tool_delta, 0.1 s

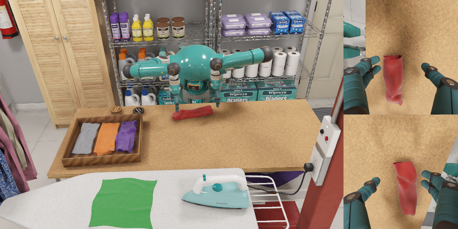R -31 993 1489, -1 100 0, -15 0 99, 90, tips 0 -54 146, 12 53 147, -12 53 147. L 207 994 1523, 1 100 0, 15 0 -99, 89, tips 0 54 146, 12 -53 147, -12 -53 147. Base. Camera 1102, -3 58 81, 100 5 0

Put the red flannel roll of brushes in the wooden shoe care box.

R512511519499500497501t500500500i500500500m500500500 L497482519500499497501t500500500i500500500m500500500 B500500500
